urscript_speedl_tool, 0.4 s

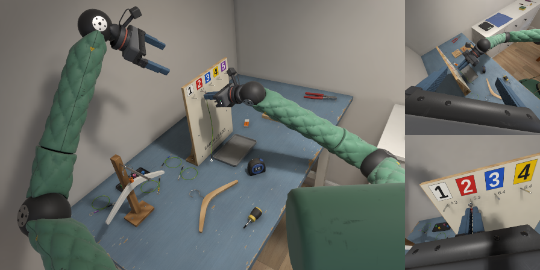R -49 563 1012, -78 26 57, 59 0 81, 4. L -164 324 852, 71 63 32, 14 31 -94, 110. Base. Camera 891, -8 60 80, 99 13 0

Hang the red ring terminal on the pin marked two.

speedl(in_tool([0.002, 0.000, 0.029, 0.00, 0.00, 0.00]), a=5) # right
rq_move(254) # right
speedl(in_tool([0.000, 0.000, 0.000, 0.00, 0.00, 0.00]), a=5) # left
rq_move(0) # left
set_base([0.000, 0.000, 0.000])
